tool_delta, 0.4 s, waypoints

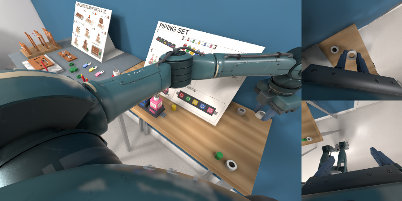R 415 195 -106, 0 100 0, 75 0 -67, 110. L 401 369 294, 17 98 3, 14 0 -99, 28. Base. Camera 437, 0 72 70, 100 0 0

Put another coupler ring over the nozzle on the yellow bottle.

L375501398499500500494 B500500500
